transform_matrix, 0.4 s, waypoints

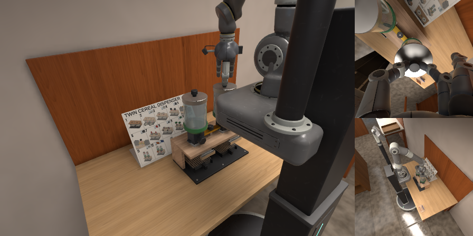R 356 -89 406, 4 -4 -100, 70 -71 6, 20, tips 0 -22 175, 30 99 175, 0 22 177, -30 94 176. Base. Camera -226 524 678, 76 -44 -48, -54 -84 -8
matrix: 0.714 0.699 0.043 0.356 0.701 -0.713 -0.035 -0.089 0.006 0.056 -0.998 0.406; gripper: 0.020; thumb: 0.000 -0.022 0.175; index: 0.030 0.099 0.175; middle: 0.000 0.022 0.177; ring: -0.030 0.094 0.176
base: 0.000 0.000 0.000

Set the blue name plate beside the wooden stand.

matrix: 0.713 0.700 0.042 0.355 0.701 -0.712 -0.035 -0.091 0.005 0.054 -0.999 0.410; gripper: 0.006; thumb: 0.000 0.005 0.162; middle: 0.000 -0.021 0.155
base: 0.001 0.000 0.000
